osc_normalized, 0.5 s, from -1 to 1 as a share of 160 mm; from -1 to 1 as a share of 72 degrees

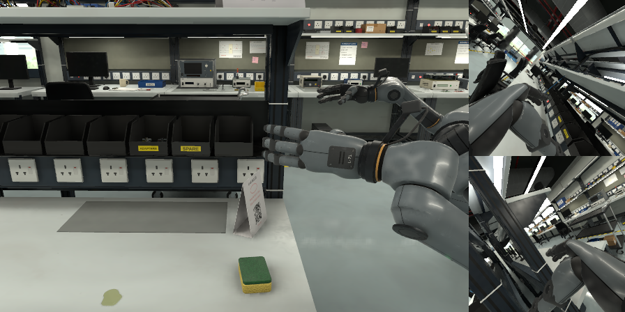R 560 -90 344, 36 89 -29, 93 -34 14, 96, tips 17 -13 122, 29 106 124, 6 107 125, -18 107 121. L 249 548 367, 88 -47 -9, -47 -88 -10, 96, tips 17 13 122, 29 -106 124, 6 -107 125, -18 -107 121. Camera -110 1066 526, 68 -67 -30, -70 -71 0

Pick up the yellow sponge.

[0.000, 0.000, 0.000, 0.000, 0.000, 0.000, -1.00, 0.000, 0.000, 0.000, 0.000, 0.000, 0.000, 0.000, 0.000, 0.000, 0.000, 0.000, 0.000, 0.100, 0.038, -0.064, -0.362, 0.009, -0.012, -1.00, 0.000, 0.000, 0.000, 0.000, 0.000, 0.000, 0.000, 0.000, 0.000, 0.000, 0.000, 0.000]
